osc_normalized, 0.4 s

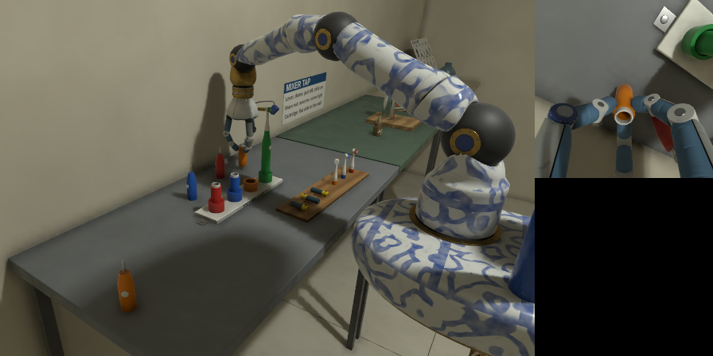R 660 -177 874, 0 0 -100, 1 100 0, 19, tips 0 -18 146, 16 8 146, -14 9 146. Base. Camera 40 739 1274, 46 -79 -41, -86 -51 4

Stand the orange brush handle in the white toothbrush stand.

[-0.067, 0.264, 0.325, -0.087, 0.070, -0.203, 0.94, 0.000, 0.000, 0.000, 0.000, 0.000, 0.000, -0.008, -0.001, 0.006, 0.000, 0.000, 0.000]
